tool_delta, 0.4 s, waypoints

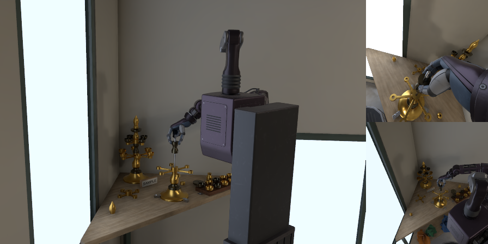R -25 443 1713, -11 93 -36, -96 0 28, 23, tips 12 21 104, 20 57 105, 5 57 105, -8 36 47, -19 35 42. Base. Camera 704, 0 20 98, 100 -2 0

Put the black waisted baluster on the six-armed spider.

R476500559500499500486t502515496i499491498m500492497r500500500l501499501 B500500500
